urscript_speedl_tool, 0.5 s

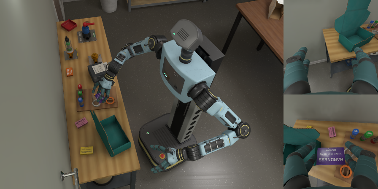R -207 1284 882, -46 78 -43, -46 20 86, 70, tips 19 -43 131, 19 43 131, -19 44 131, -19 -44 131. L 129 1308 496, -89 45 0, 0 0 100, 112, tips 19 66 131, 19 -66 131, -19 -66 131, -19 66 131. Base. Camera 1470, 4 82 57, 100 -5 0

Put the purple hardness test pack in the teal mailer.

speedl(in_tool([-0.042, -0.216, 0.100, -0.16, -0.10, -0.14]), a=5) # right
rq_move(94) # right
set_thumb([0.000, 0.000, 0.000]) # right
set_index([0.000, 0.000, 0.000]) # right
set_middle([0.000, 0.000, 0.000]) # right
set_ring([0.000, 0.000, 0.000]) # right
speedl(in_tool([-0.001, -0.001, 0.000, 0.00, 0.00, 0.00]), a=5) # left
rq_move(0) # left
set_thumb([0.000, 0.000, 0.000]) # left
set_index([0.000, 0.000, 0.000]) # left
set_middle([0.000, 0.000, 0.000]) # left
set_ring([0.000, 0.000, 0.000]) # left
set_base([0.000, 0.000, 0.000])
